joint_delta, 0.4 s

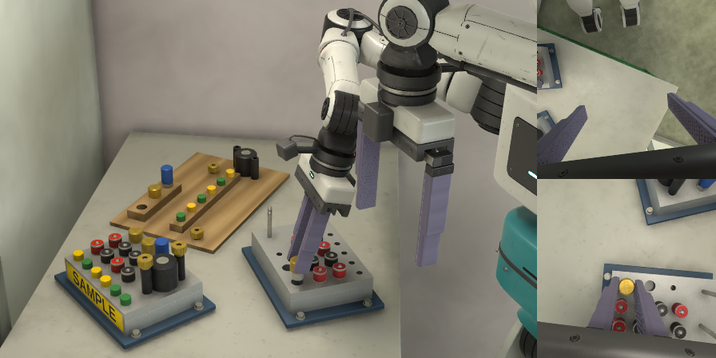R joints 108 64 -104 131 -97 82 75, 407 -254 98, 26 -4 -97, -14 -99 0, 24. L joints 139 13 -111 74 -43 98 -125, 437 57 344, 0 0 -100, 0 100 0, 128. Torso joints 317. Base. Camera 946 826 894, -36 -80 -47, -91 40 1

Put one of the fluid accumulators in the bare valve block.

R493504496500491495498490 B500500500
